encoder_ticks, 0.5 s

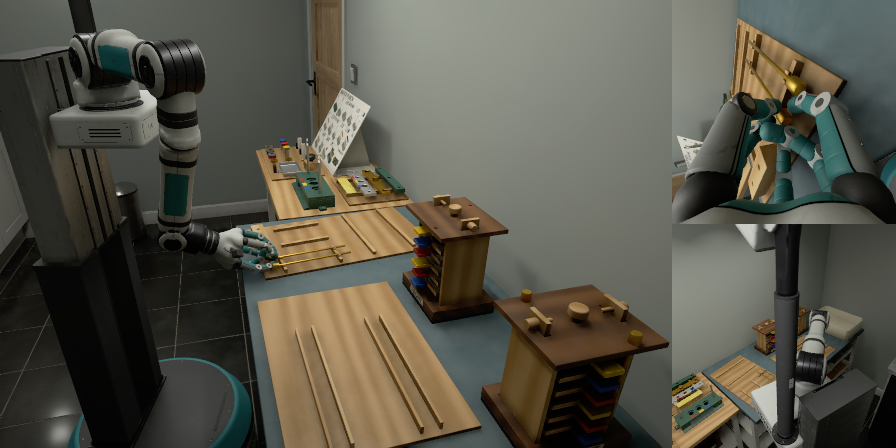R joints 45 82 122 123 75 14, 433 -83 25, 83 31 -45, -55 42 -72, 21, tips 0 -18 146, 19 -6 147, -10 -13 117, -12 16 147, -17 -6 147. Torso joints 927. Base. Camera 635 -1156 647, -2 90 -44, 100 2 -1
2558,2978,3433,3443,2896,2205,21,0,-18,146,19,-6,147,-10,-13,117,-12,16,147,-17,-6,147,927,0,0,2048

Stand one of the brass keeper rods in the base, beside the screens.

2558,2978,3433,3443,2896,2205,0,0,-15,145,4,-1,144,-10,-14,117,-4,4,145,-15,-5,147,927,0,0,2048
